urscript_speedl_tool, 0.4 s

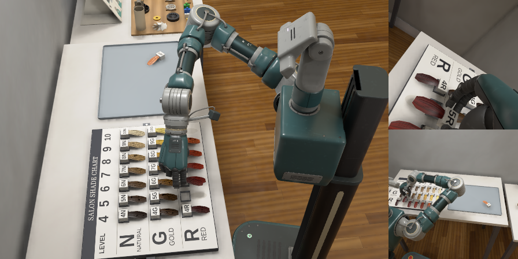R -41 992 750, 0 100 1, -7 1 -100, 23, tips 15 29 124, 24 67 125, 6 67 125, -10 42 56, -22 42 51. Base. Camera 1070, 0 73 69, 100 0 0

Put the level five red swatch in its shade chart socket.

speedl(in_tool([0.025, 0.047, 0.043, -0.02, 0.00, -0.32]), a=5)
rq_move(232)
set_thumb([0.000, 0.000, 0.000])
set_index([0.000, 0.000, 0.000])
set_middle([0.000, 0.000, 0.000])
set_ring([0.000, 0.000, 0.000])
set_little([0.000, 0.000, 0.000])
set_base([0.000, 0.000, 0.000])
